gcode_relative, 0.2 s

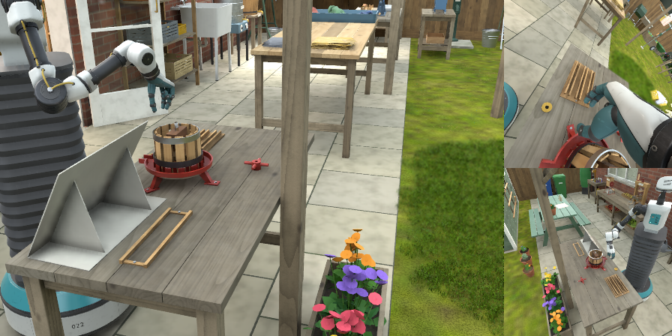R 408 -295 977, -5 -6 -100, 77 64 -8, 45, tips 15 18 124, 24 78 125, 6 78 125, -10 40 65, -21 39 59. Base. Camera 21 -2070 1509, 36 84 -40, 92 -39 -1

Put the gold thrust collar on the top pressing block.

G91 G1 X-8.8 Y18.0 Z-39.7 A0.9 B-1.0 C3.0 S48.3
M100 (thumb) 0.0 -6.5 0.1
M100 (index) 0.0 3.1 0.0
M100 (middle) 0.0 2.7 0.0
M100 (little) -0.2 0.0 1.1
